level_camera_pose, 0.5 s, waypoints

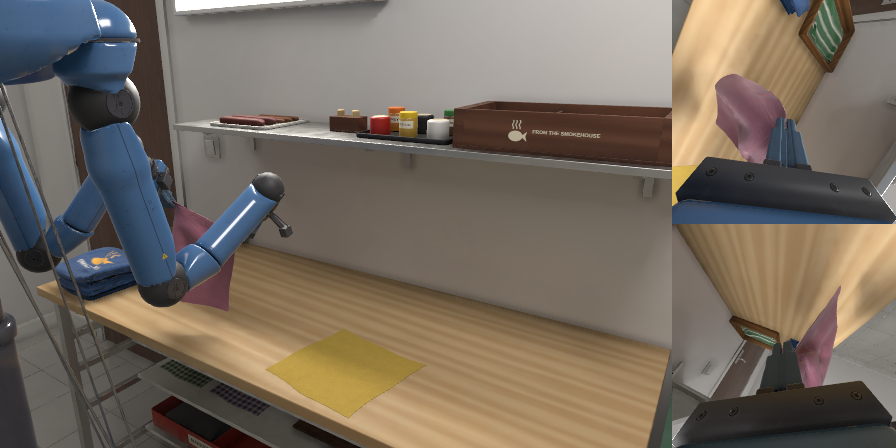R -244 453 1353, -37 70 61, -36 49 -79, 2. L -448 370 1384, 16 76 63, 16 -65 74, 2. Base. Camera 724, -1 30 95, 100 2 0
R439613588463570561464549421002 L388593596516576563516435574002 B500500500

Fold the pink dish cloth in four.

R434616594449559563450539423001 L390586603518573566521431569000
